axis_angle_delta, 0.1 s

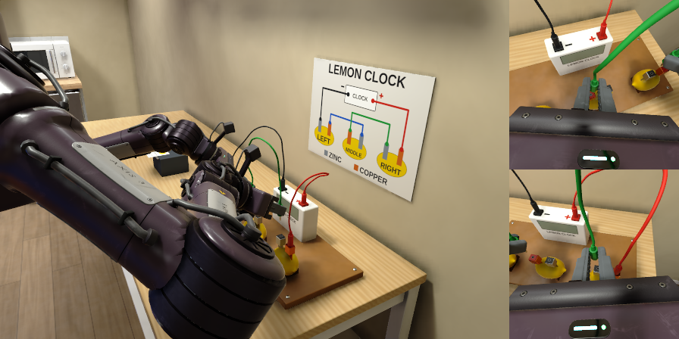R 546 -187 175, 83 -3 -55, 1 -100 7, 12. L 581 -54 165, 59 -45 -67, -60 -80 0, 11. Base. Camera 41 -680 574, 61 69 -40, 75 -66 0

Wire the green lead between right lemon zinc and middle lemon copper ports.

right position: -0.1 -0.8 -2.0; rotation: 0.74 -0.02 -0.68 4.4; gripper: 0.0
left position: 0.0 0.1 -0.9; rotation: -0.55 0.27 0.79 0.1; gripper: 0.0
base: 0.0 0.0 0.0
